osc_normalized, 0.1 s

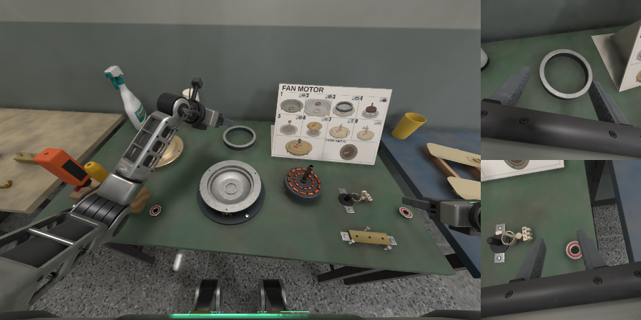R 330 -502 79, 66 0 -75, 0 -100 0, 46. L 621 77 154, 66 -43 -62, -54 -84 1, 86. Base. Head 0 49. Camera 118 0 496, 66 0 -75, 0 -100 0

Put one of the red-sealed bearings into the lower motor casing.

[-0.009, -0.032, -0.043, 0.001, 0.015, -0.037, 0.16, 0.063, -0.087, -0.094, 0.025, 0.030, 0.016, -0.56, 0.000, 0.000, 0.000, 0.000, 0.000]
